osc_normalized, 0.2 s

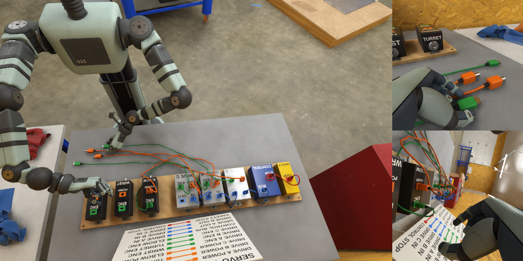R 649 49 1024, 62 46 -63, -45 87 19, 20, tips 12 16 104, 12 62 105, 5 36 62, -8 34 55. L 351 -28 833, -6 -75 -66, -100 7 0, 15, tips 12 -20 104, 13 -58 105, 5 -36 62, -8 -34 56. Base. Camera 828 318 1778, -48 9 -87, 12 99 4

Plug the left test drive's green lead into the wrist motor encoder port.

[-0.002, 0.003, 0.002, 0.000, 0.000, 0.000, 0.50, 0.000, 0.000, 0.000, 0.000, 0.000, 0.000, 0.000, 0.000, 0.000, 0.000, 0.000, 0.000, -0.001, 0.002, 0.001, 0.000, 0.000, 0.000, 0.61, 0.000, 0.000, 0.000, 0.000, 0.000, 0.000, 0.000, 0.000, 0.000, 0.000, 0.000, 0.000, 0.000, 0.000, 0.000]
